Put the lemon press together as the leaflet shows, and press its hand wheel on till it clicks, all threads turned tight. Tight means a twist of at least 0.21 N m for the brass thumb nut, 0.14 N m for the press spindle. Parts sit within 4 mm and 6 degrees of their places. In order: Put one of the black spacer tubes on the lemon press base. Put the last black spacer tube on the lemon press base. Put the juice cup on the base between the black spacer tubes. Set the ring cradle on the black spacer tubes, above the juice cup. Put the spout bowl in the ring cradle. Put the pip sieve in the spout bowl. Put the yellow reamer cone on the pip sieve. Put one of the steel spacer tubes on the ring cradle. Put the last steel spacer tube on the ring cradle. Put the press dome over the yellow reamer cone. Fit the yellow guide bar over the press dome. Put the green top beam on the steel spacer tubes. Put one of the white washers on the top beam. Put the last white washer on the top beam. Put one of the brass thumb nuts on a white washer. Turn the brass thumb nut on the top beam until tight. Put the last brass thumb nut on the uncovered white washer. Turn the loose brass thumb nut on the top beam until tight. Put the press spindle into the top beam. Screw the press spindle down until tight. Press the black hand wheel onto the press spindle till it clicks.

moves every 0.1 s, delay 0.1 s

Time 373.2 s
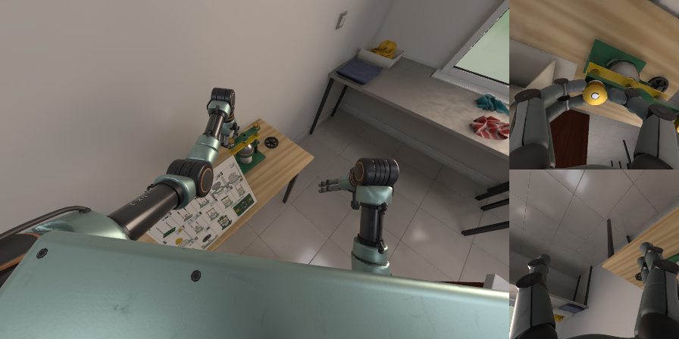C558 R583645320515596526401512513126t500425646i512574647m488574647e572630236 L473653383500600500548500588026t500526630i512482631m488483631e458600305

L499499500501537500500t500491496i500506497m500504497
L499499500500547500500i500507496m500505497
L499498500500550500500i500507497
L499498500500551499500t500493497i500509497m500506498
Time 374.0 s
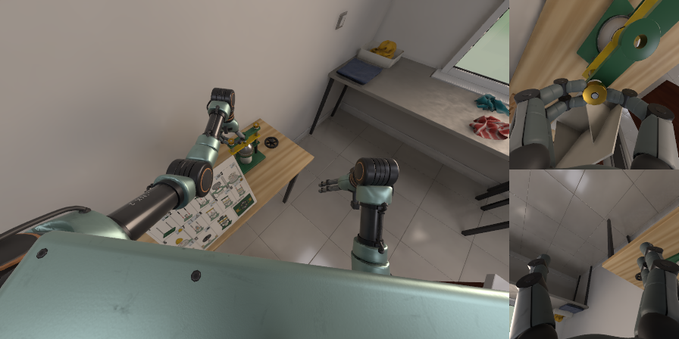C558 R583645320515596526401512513126t500425646i512574647m488574647e572630236 L473654383500600500597500475022t500522629i512482631m488484630e458600305

L500498499500553500500
L500498499500551500500
L500498499500552500500
L500498498500551500500
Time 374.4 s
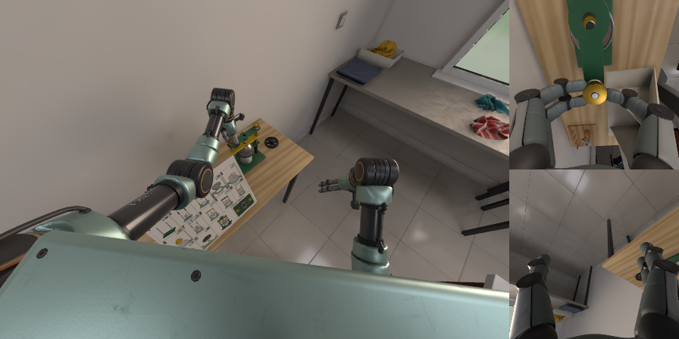C558 R583645320515596526401512513126t500425646i512574647m488574647e572629236 L473654383500600500550500413022t500522629i512482631m488485630e458600305

L500499498500552500500
L500499498500552500500
L500498498500552500500
L500499498500552500500
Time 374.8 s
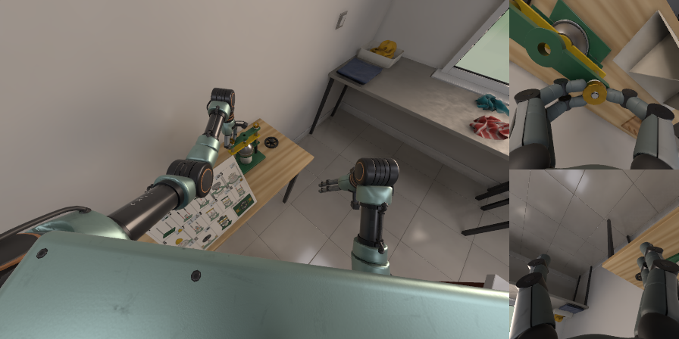C558 R583645320514596526401512513126t500425646i512574647m488574647e572629235 L473654383500600500475500403022t500522629i512482631m488484630e458600305

L500499498500552500500
L499498497500553500500
L499498498500553500500
L499499498500551500500
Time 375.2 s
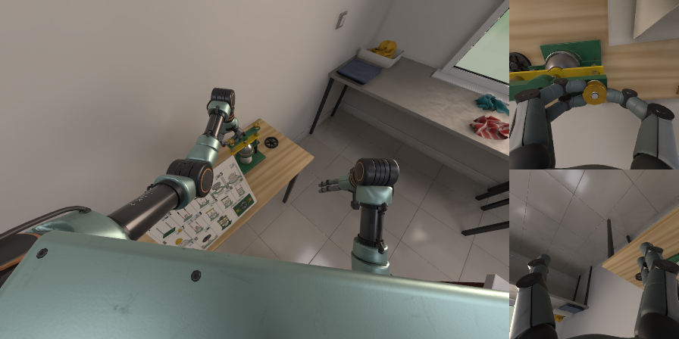C558 R583645320514596526401512513126t500425646i512574647m488574647e572629235 L473654383500600500413500451022t500522629i512482631m488485630e458600305

L499499497500552500500
L499499497500553500500
L499499497500553500500
L499498498500493500500
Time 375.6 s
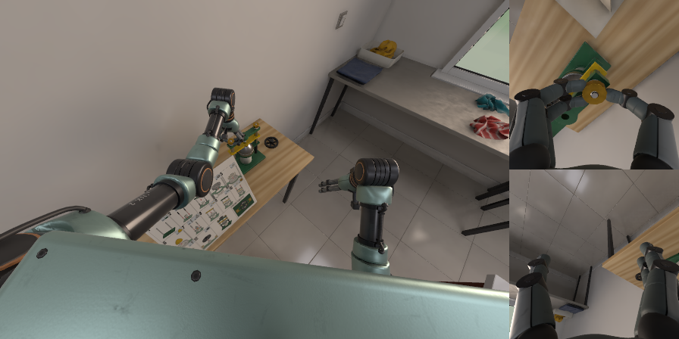C558 R583645319514596526401511513126t500425646i512574647m488574647e572629235 L473654383500600500403500525021t500522629i512482631m488485630e458600305

hold
hold
hold
hold
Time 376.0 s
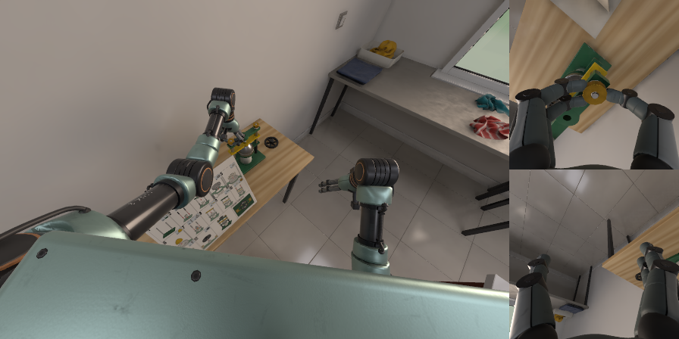C558 R583645320514596526401511513126t500425646i512574647m488574647e572630236 L474654384500600500402500519021t500522629i512483631m488485630e458600305

L499499499501506500500
L499499499501513500500t500488495i500511494m500508496
L499498499500515500500t500485493i500514492m500511495
L499498499500514500500
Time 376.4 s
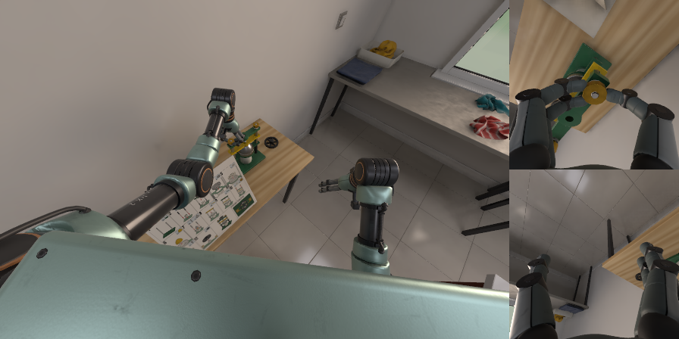C558 R583645320514596526401512513126t500425646i512574647m488574647e572630236 L474654384500600500404500528021t500522629i512483631m488485630e458600305

L499499498500513500500
L499498498500511500500
L499498498500509500500
L499499498500506500500
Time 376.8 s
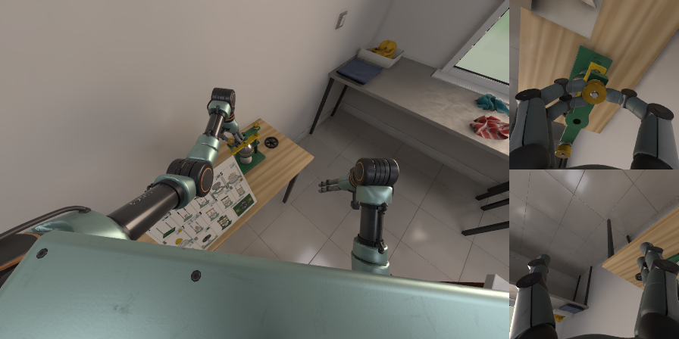C558 R583645320514596526401511513126t500425646i512574647m488574647e572629236 L474654384500600500411500545020t500522629i512483631m488486630e458600305

L499499498500505500500
L499498498500505500500
L499498498500505500500
L499499498500504499500
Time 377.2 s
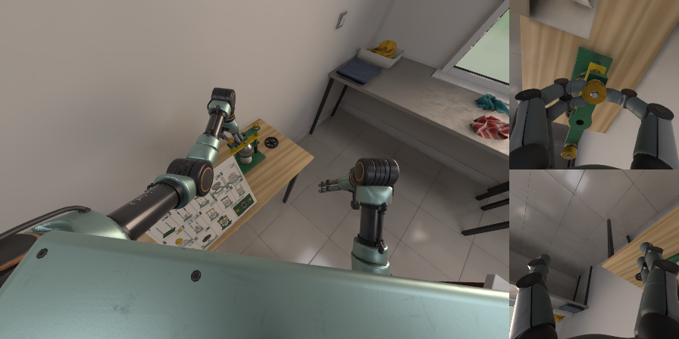C558 R583645320514596526401511513126t500425646i512574647m488574647e572629236 L474654384500600500414500551020t500522629i512483631m488486630e458599305

hold
hold
L499499498500500500500
hold
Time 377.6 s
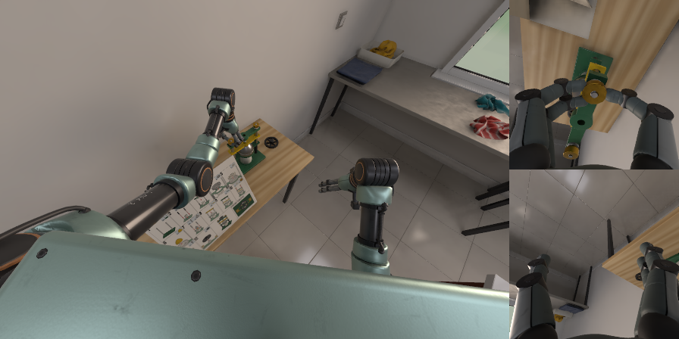C558 R583645320514596526401511513126t500425646i512574647m488574647e572629235 L474654384501600500415501553020t500522629i512483631m488486630e458599305

hold
hold
hold
L499498498500494500500t500491496i500510495m500506497
L499497498500487500500t500498499i500502499m500501499
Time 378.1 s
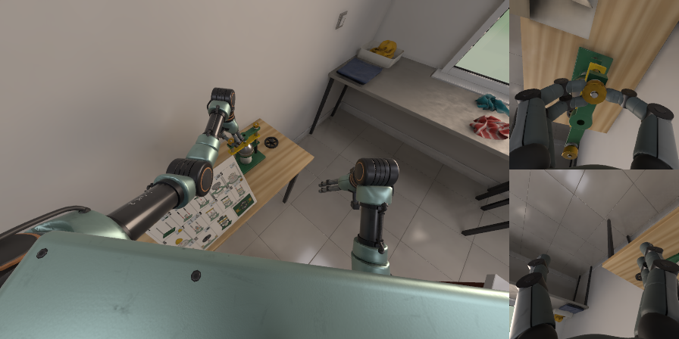C558 R583645320514596526401511513126t500425646i512574647m488574647e572629235 L474654384501600500414501550020t500522629i512483631m488486630e458599305

L499497498500491500500t500501500i500499500m500499500
L499495499t500503500i500498500m500498500
L498485498500499500500t500504500i500497500m500497500
L495476496501498500500t500506500i500494499m500492499
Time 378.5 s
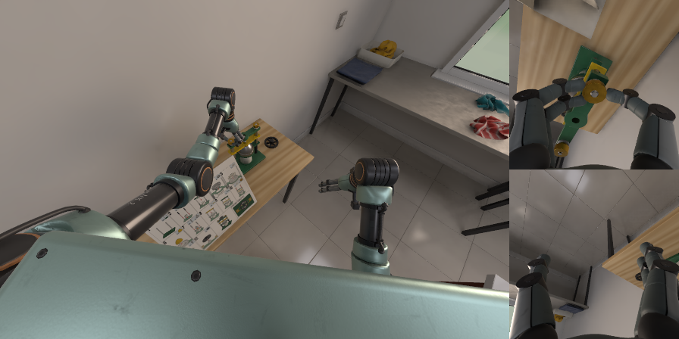C558 R583645320514596526401512513126t500425646i512574647m488574647e572629235 L474653383500600499409501540024t500524629i512481631m488483631e458599305

L487477490501495499500t500507500i500489499m500487497
L476492482500490499500t500504500i500491499m500489499
L464502476499484500500i500495500m500494500
L456508474499479500500
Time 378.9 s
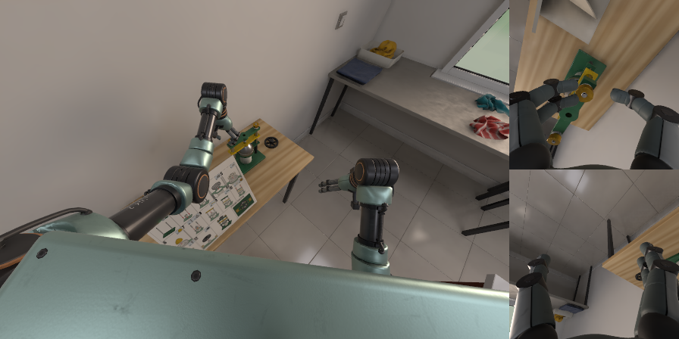C558 R583645320514596526401511513126t500425646i512574647m488574647e572630236 L466646379501600500404501529042t500530629i512471630m488471630e455604303

L454512472500474500500
L454514471500471500500
L456515471499469500500
L456516471499467500500
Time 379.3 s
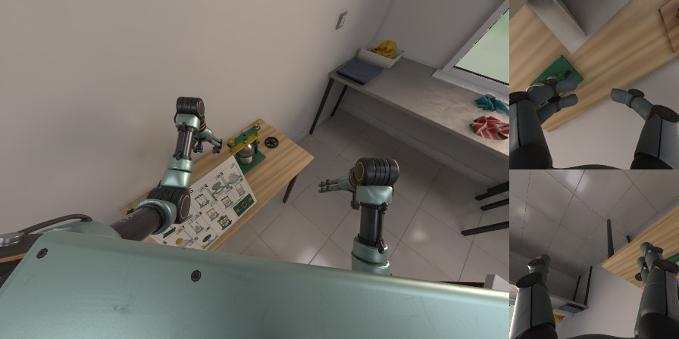C558 R583645320514596526401511513126t500425646i512574647m488574647e572629236 L446652366501600501401501489043t500530629i512471631m488471630e441615291

L457518471500467500500
L458521472500467500500
L458524472499466500500
L459524472499467500500
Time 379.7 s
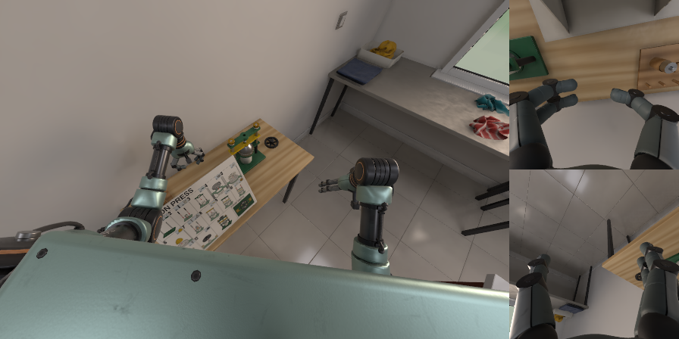C558 R583645320514596526401511513126t500425646i512574647m488574647e572629236 L428661354501600500418501442043t500530629i512471631m488471630e423620278

L458523472500469500500
L458521472500472500500
L457521472500475500500
L458521473500479500500
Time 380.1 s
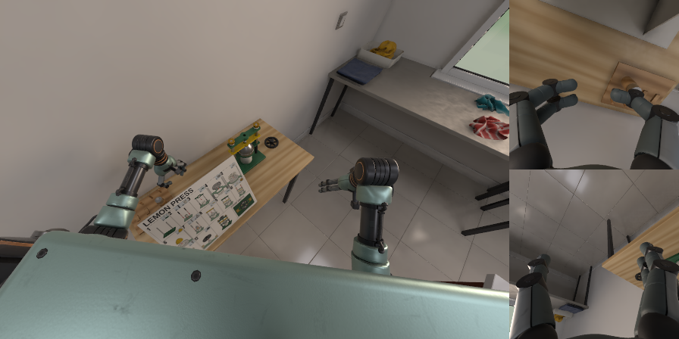C558 R583645320514596526401511513126t500425646i512574647m488574647e572630236 L409671342500600500452500412043t500530629i512471631m488471630e404617265

L457522472500485500500
L459522473500492500500
L467520478500497500500
L476517484
